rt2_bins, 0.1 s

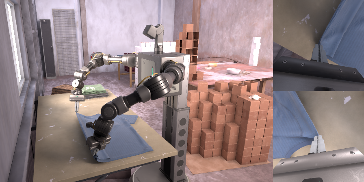R 609 -291 865, 18 43 -89, 95 -32 4, 2. L 615 365 865, 17 -43 -89, -95 -30 -3, 3. Base. Camera 801 1340 1467, -38 -88 -27, -92 40 0

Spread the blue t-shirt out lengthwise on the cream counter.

0 130 128 125 127 127 129 255 130 128 125 129 127 128 255 128 128 128
